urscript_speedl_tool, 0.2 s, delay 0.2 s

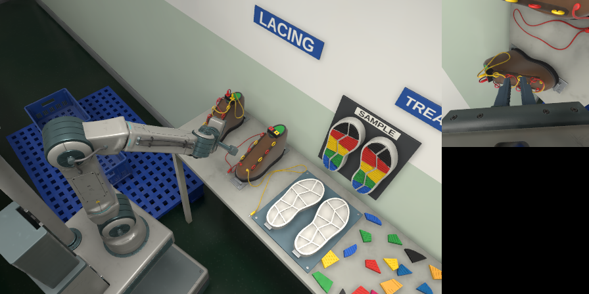R -1 862 740, 26 60 76, -33 79 -51, 17. Camera 1034, 0 79 61, 100 0 0

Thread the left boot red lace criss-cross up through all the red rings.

speedl(in_tool([0.083, 0.063, 0.020, -0.52, 0.33, 1.41]), a=5)
rq_move(217)
